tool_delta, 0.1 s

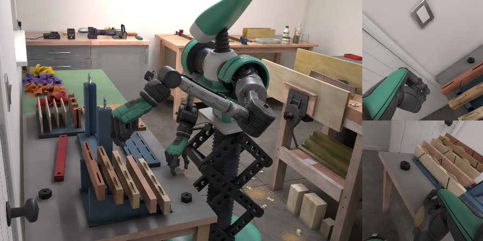R 44 730 1319, 14 98 -11, -59 0 -81, 41, tips 15 8 117, 15 85 118, 6 44 74, -10 40 66, -22 39 59. L -137 433 926, -10 99 -3, 92 11 39, 0, tips 15 -45 119, 25 -48 125, 3 -46 123, -10 -43 56, -22 -42 51. Base. Camera 737, 2 36 93, 100 -6 0

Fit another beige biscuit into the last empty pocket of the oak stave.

R500500502500500500494t500505500i500494500m500500498r500500498l501500499 L500500500t499509503i500497502m502495503r500501500l501500500 B500500500
